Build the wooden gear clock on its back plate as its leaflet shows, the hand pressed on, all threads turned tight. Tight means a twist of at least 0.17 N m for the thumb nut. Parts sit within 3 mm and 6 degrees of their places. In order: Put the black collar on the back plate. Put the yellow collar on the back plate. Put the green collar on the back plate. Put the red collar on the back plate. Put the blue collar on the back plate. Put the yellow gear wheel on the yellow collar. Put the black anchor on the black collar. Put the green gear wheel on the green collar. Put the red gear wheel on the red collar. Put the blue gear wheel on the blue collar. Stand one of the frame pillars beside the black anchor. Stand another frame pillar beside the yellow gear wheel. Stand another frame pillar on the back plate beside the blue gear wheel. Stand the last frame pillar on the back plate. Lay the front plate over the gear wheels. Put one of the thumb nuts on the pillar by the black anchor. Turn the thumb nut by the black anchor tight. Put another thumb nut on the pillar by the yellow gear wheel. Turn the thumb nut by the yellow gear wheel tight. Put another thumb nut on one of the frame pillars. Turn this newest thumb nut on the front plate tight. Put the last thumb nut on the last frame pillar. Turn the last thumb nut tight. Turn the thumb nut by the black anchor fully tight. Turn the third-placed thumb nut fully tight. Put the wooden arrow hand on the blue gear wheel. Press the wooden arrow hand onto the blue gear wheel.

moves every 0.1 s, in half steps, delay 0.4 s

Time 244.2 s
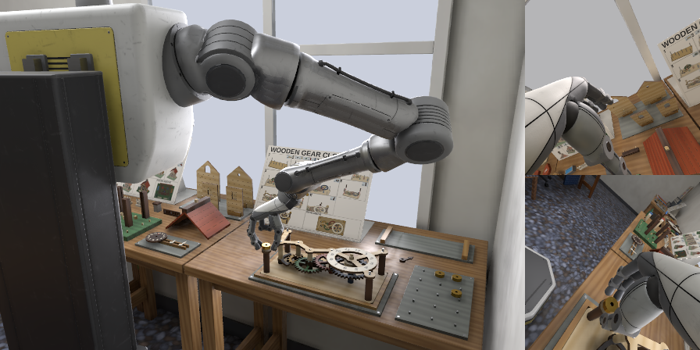C517 R498630502501600501403501524029t515528634i525573635m506574635r489543571e572530447 L427561593500600500467500406104t509510633i525388635m506387635r489387631e331493550

R496496500496378500500
R496496500497378499500e433506599
R496498500499378498500
R497498499499380498500
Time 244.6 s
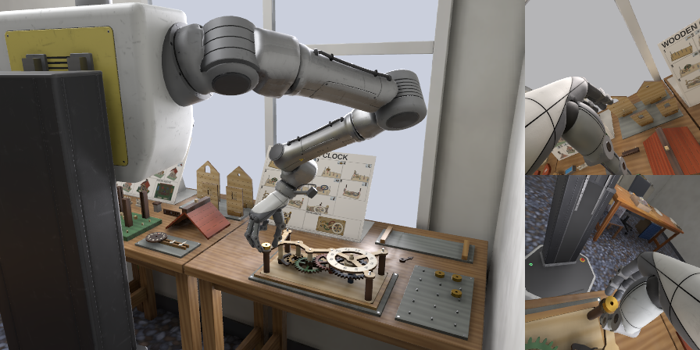C517 R498629503500600502421501439029t515528634i525573635m506574635r489543571e564528469 L427561593500600500467500406104t509510633i525388635m506387635r489387631e331493550

R497498499498380496500e434494575
R500496500500392496500
R498496501501434497500
R499498498499476498500
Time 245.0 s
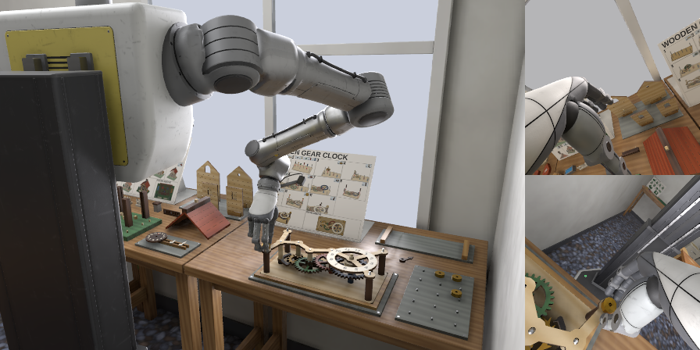C517 R498629503499600501484501401029t515528634i525573635m506574635r489543571e552529486 L427561593500600500467500406104t509510633i525388635m506387635r489387631e331493550

R501500497499496498500
hold
Rt500502500i500498500m500499500
Rt501504500i500496500m500496500
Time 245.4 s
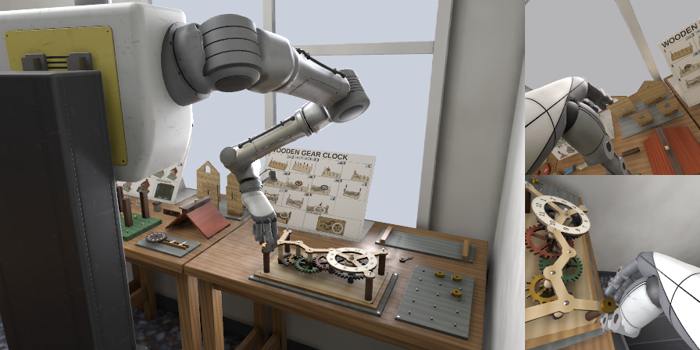C517 R497629503499600501542501409029t515528634i525573635m506574635r489543571e545527493 L426561593500600500467500406104t509510633i525388635m506387635r489387631e331493550

Ri500496500
Rt501504500i500496500m500496500
Rt501503500i500496500m500496500
Rt501503500i500496500m500496500
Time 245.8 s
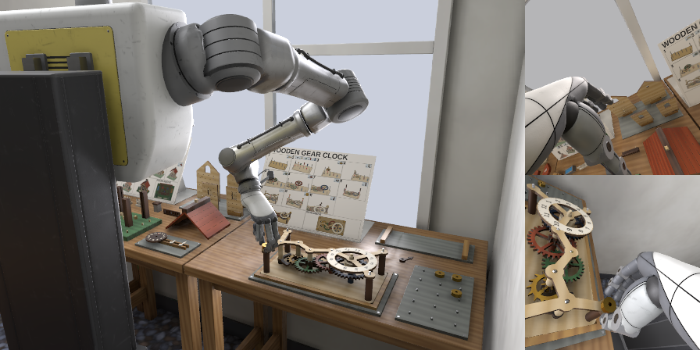C517 R498629503500600500543500410027t515529634i525572635m506573635r489543571e545528494 L427561593500600500467500406104t509510633i525388635m506387635r489387631e331493550

Rt500499500i500501500m501496500
Ri500501500m501496500
Rt500501500i500498500m501500500
Rt501509498i499494499m499497499r500500499
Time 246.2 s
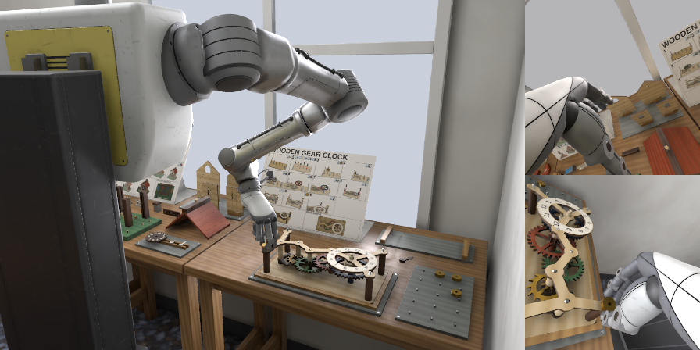C517 R497629503500600500543500410019t516533634i526568636m506568635r489543571e545528494 L426561593500600500467500406104t509510633i525388635m506387635r489387631e331493550

Rt501512497i499493498m499496498r500500497
Rt501511497
R499498498500514500500t501512497i499493498m500495498r500500497
R502498499500558500500t501513496i499492497m500494497r500500497
R502500499500600500500t501514496r500500497
R504500498500620500500t501515495i499491497r500500497e556506438
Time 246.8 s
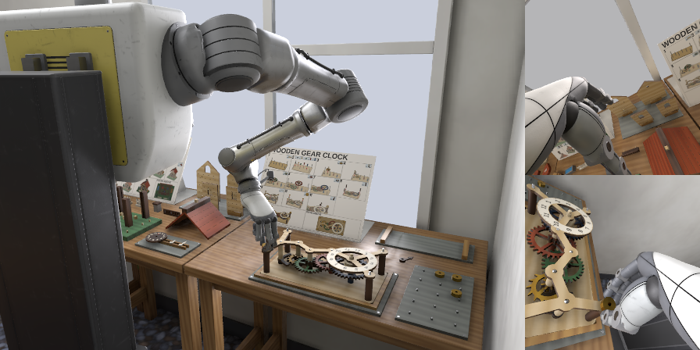C517 R497629503500600500543500410016t516534634i525567635m506566635r489543569e545528494 L426561593500600500467500406104t509510633i525388635m506387635r489387631e331493550

R503500497501624502500t501517495i498490497m500493497r500501497
R503500497501624502500t501518494i498489497r500501497
R503498497500624500500t501518494r500501497e562498409
R505500496500624500500t501518494
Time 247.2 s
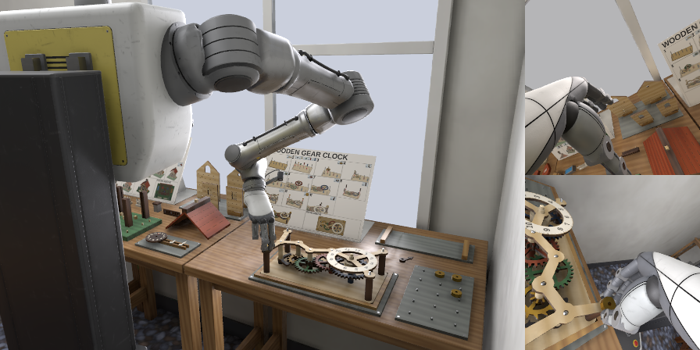C517 R497629503501600500497500400015t516534634i526567635m507565634r489543566e552529486 L426561593500600500467500406104t509510633i525388635m506387635r489387631e331493550

R504500494503624501500t501518494r500501498
R504500494503620501500t501518494e546494398
R502500495501616502500t501518494r500502499e534516390
R500500494501610502500t500518494e521554368
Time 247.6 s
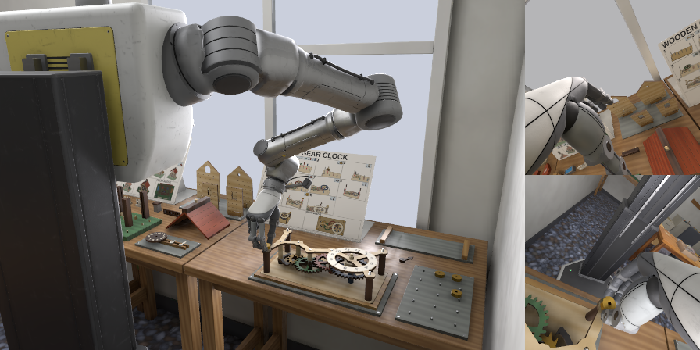C517 R498629503501600499422501437015t516535634i526567635m507565634r489545562e565529468 L427561593500600500467500406104t509510633i525388635m506387635r489387631e331493550

R497500493503606501500t500518494
R495500493503606501500t500518494
R495500493504610500500t500518494
R496500495504614500500t500519494e405658345
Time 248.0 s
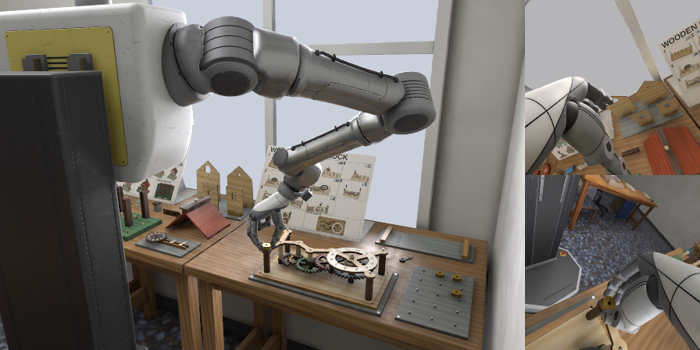C517 R498629503501600498403502524015t516535634i526567635m507565634r489546560e572532445 L427561593500600500467500406104t509510633i525388635m506387635r489387631e331493550

R496500495504620498500t500519494
R496498495504626498500t500519494
R497498497503628497500t500519494e320646436
R495500498501626497500t500519494
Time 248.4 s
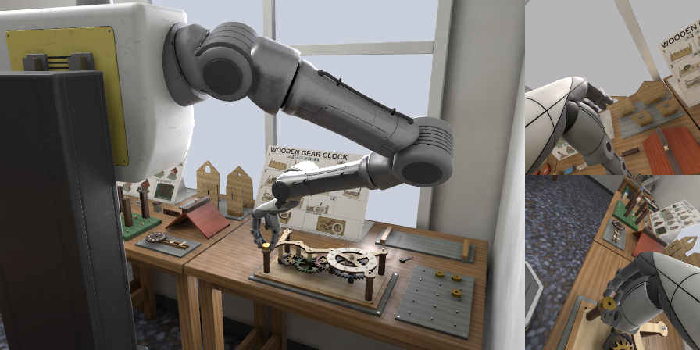C517 R498629503500600498438501578015t516534634i526567635m507565634r489547560e563558414 L427561593500600500467500406104t509510633i525388635m506387635r489387631e331493550

R496498500501626497500t500519494e306606512
R496498500499626498500t500519494
R496498500498626496500t500519494e317564565
R496498500498626496500t500519494m499494498
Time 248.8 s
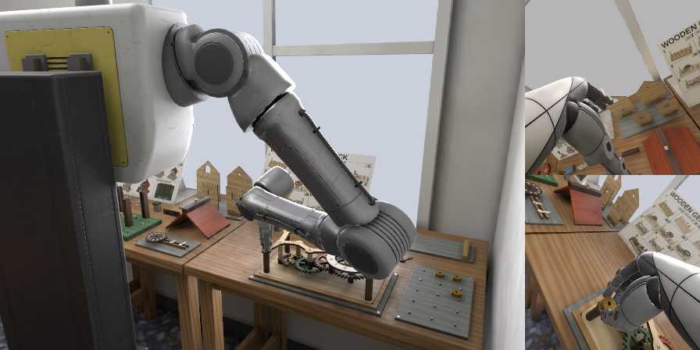C517 R498629502499600499519501598015t516534634i526567635m507565634r489547560e529587399 L427561593500600500467500406104t509510633i525388635m507387635r489387631e331493550

R496498502498626496500t500519494e344524599
R496498500499602498500t500519494
R496498500499556498500t500519494
Rt500519493
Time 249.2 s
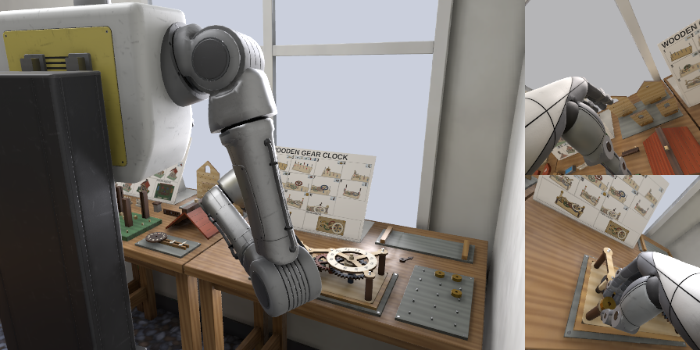C517 R498629502499600500588501548015t516534634i526567635m507565634r489547560e492600409 L427561593500600500467500406104t509510633i525388635m506387635r489387631e331493550

Rt499518494i498488496
R499498498500500500500t499518494
Rt499510497i499493498m500496498
Rt500501500i500499500m500499500
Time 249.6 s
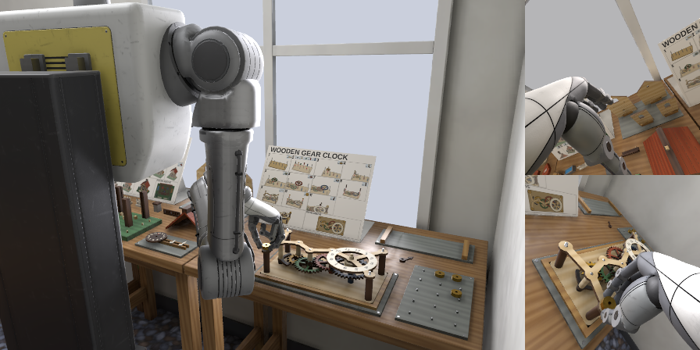C517 R497629503500600500600500493015t516535634i526567636m506565635r489547560e477601420 L426561593500600500467500406104t509510633i525388635m506387635r489387631e331493550

Rt500499500i500501500m500501500
hold
Rt500499500i500501500m500501500
Rt500499500
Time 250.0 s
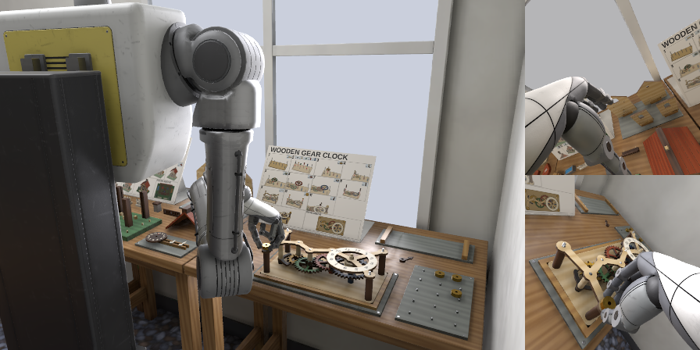C517 R497629503500600500600500492017t516534634i526568636m506566635r489547560e476601420 L426561593500600500467500406104t509510633i525388635m506387635r489387631e331493550

Rt499496500i500504500m500504500
Rt499495500i499505499m500507500r500498505
Ri499504499m500507499
Ri499501500m501503500r500499506
R501500497500494500500i500499500r500499506
R501500497500478500500r500499505
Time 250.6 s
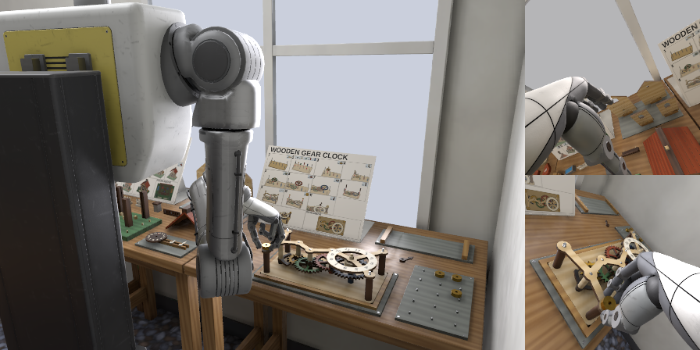C517 R497629503500600500600500492025t515530634i526573636m506571635r489546561e476601420 L426561593500600500467500406104t509510633i525388635m506387635r489387631e331493550

R504498498500452500500m500499500r500499504e556500464
R503498497500418500500
R505498496501392502500e636484422
R502500495501380502500
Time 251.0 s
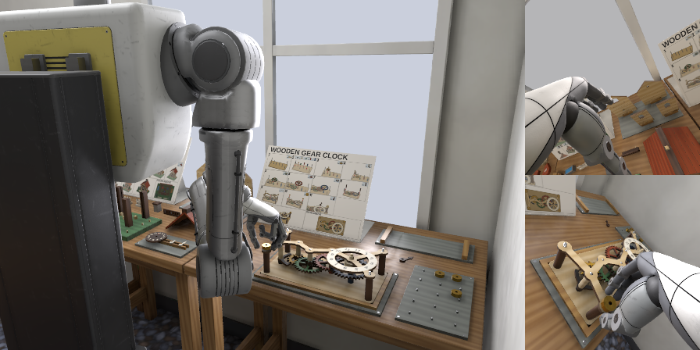C517 R497629503500600500600500499029t515528634i525573635m507574635r489544569e478601419 L426561593500600500467500406104t509510633i525388635m506387635r489387631e331493550

R502500495501378502500e675446436
R501498497501378502500
R501496497502378504500e691404481
R501498497502378504500
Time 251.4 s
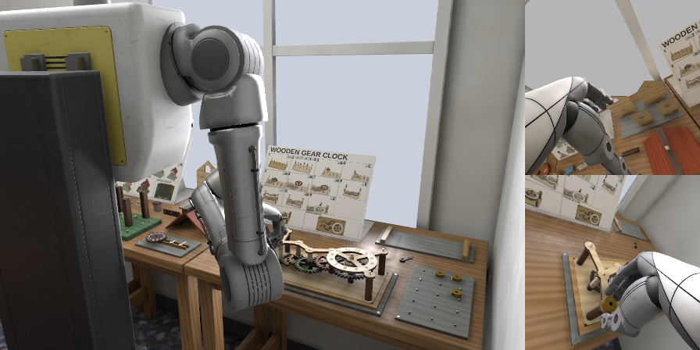C517 R498629503500600499585500553029t515528634i526573635m507573635r489544571e502598405 L426561593500600500467500406104t509510633i525388635m506387635r489387631e331493550

R501498497502380504500
R502496499502380504500e666350581
R502496499500382504500
R504496500499388503500
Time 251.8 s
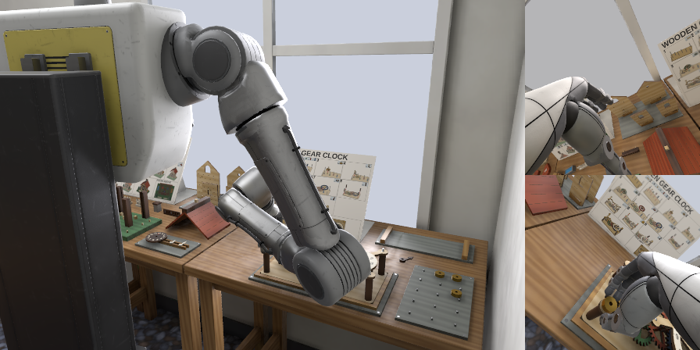C517 R497629502501600499516501599029t515528634i526573635m507573635r489544571e539581401 L427561593500600500467500406104t509510633i525388635m506387635r489387631e331493550

R503496501499392503500
R504494500499398503500e547358665
R504494500497400503500e516382662
R503496501496396502500
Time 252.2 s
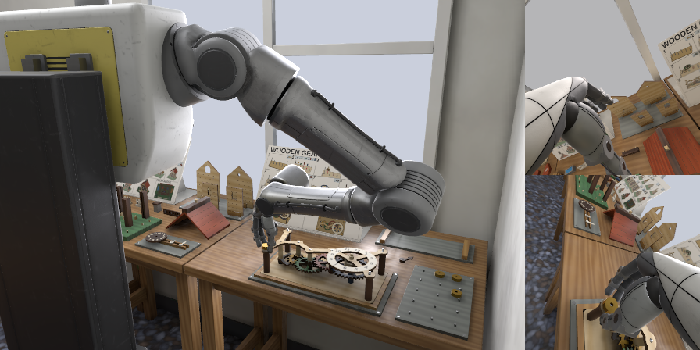C517 R497630502501600500437501578029t515528634i526573635m507573635r489544571e567552421 L427561593500600500467500406104t509510633i525388635m506387635r489387631e331493550

R498494501498390501500
R496492500498384501500
R494494500496380502500
R494496502496378500500e440508610
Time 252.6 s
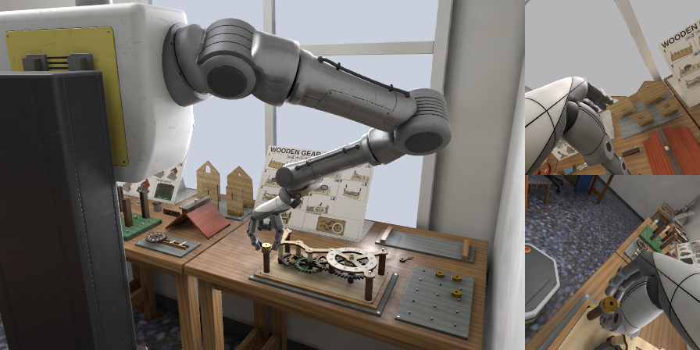C517 R499630503501600500401501517029t515528634i526573635m507573635r489544571e572529451 L427561593500600500467500406104t509510633i525388635m506387635r489387631e331493550

R496496502497378499500
R496496500498378496500e432500598
R497498499498378496500
R497498499499378498500e432496580
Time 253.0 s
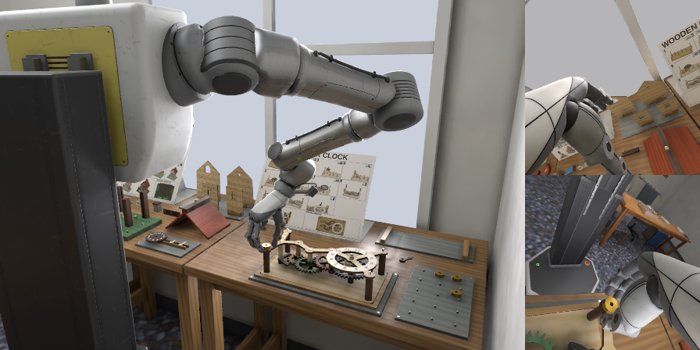C517 R498630503500600501420500440029t515528634i526573635m507573635r489544571e563529471 L427561593500600500467500406104t509510633i525388635m506387635r489387631e331493550

R497498499499378498500
R498496501501408497500
R498496501501454497500
hold
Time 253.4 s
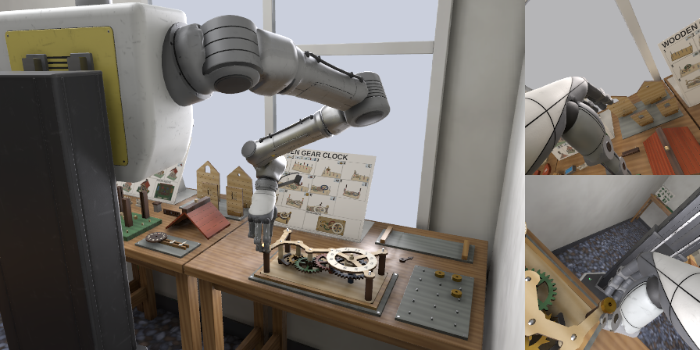C517 R498630503499600500503500400029t515528634i526573635m507573635r489544571e550528488 L426561593500600500467500406104t509510633i525388635m506387635r489387631e331493550

R501500497
hold
hold
Rt500502500i500498500m500498500
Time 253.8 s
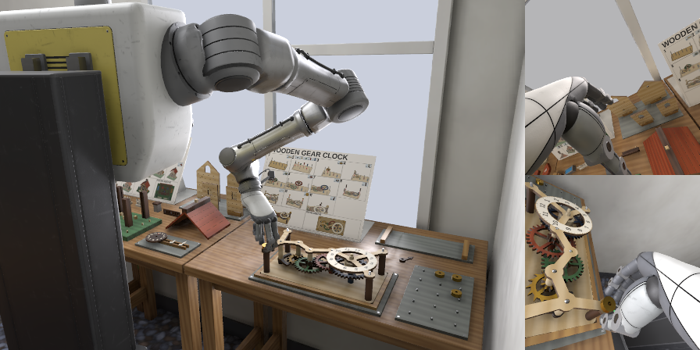C517 R497629503500600500543501410029t515528634i526573635m507573635r489544571e545528493 L426561593500600500467500406104t509510633i525388635m506387635r489387631e331493550

Rt501505500i500495500m500495500
hold
Rt501504500i500495500m500495500
Rt501504500i500495500m500495500
Rt500499500i500499500m500499500
